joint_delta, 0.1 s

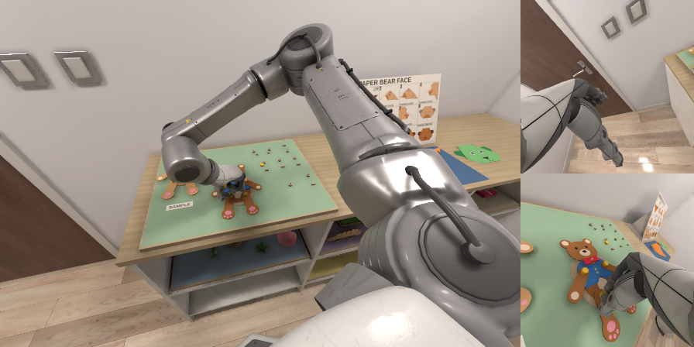R joints 100 49 -103 110 -95 98 -21, 509 -204 42, 0 -1 -100, 14 -99 1, 0, tips 18 39 123, 19 61 124, 7 48 73, -11 45 65. L joints 58 78 -14 122 81 -103 51, 564 369 334, 0 0 -100, -100 0 0, 104, tips 9 10 133, 25 -112 135, 6 -113 135, -11 -113 131. Torso joints 595. Base. Head -35 42. Camera 124 -47 500, 61 -43 -67, -57 -82 0

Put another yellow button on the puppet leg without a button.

R495497498499496497503500t499504499i501496498m500500499r500500500 B500500500
